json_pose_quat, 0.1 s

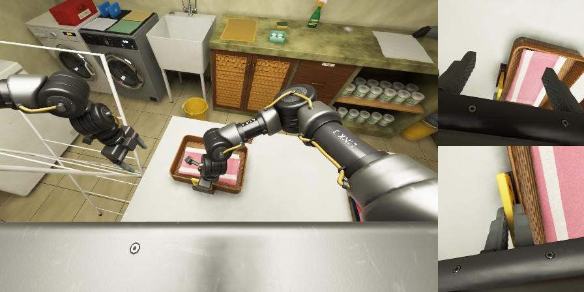R 355 69 120, 6 25 -97, 97 -24 0, 9. L 399 304 262, -3 -13 -99, 98 -21 0, 90. Base. Head 0 58. Camera 119 0 791, 53 0 -85, 0 -100 0
{"right": {"position": [0.355, 0.069, 0.120], "rotation": [0.080, -0.780, -0.612, -0.101], "gripper": 0.009}, "left": {"position": [0.399, 0.304, 0.262], "rotation": [0.044, 0.775, 0.629, -0.053], "gripper": 0.090}, "base": [0.000, 0.000, 0.000], "head": [-0.001, 1.012]}

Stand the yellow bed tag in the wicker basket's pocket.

{"right": {"position": [0.354, 0.069, 0.114], "gripper": 0.007}}
